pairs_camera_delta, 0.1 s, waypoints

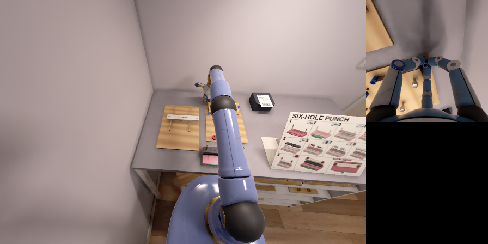R 169 -162 980, -4 44 90, 73 -60 33, 9, tips 0 -14 146, 9 5 144, -11 7 146. Base. Head 5 52. Camera 703, 0 -62 -78

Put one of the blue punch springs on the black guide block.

position x=-23 y=+3 z=-3 grip=-4 thumb thumb_x=+0 thumb_y=+3 thumb_z=-1 index index_x=+0 index_y=+0 index_z=+0 middle middle_x=+2 middle_y=-3 middle_z=-1 | base forward=+0 left=+0 turn_left=+0.0 | head pan=+0.0 tilt=-0.1
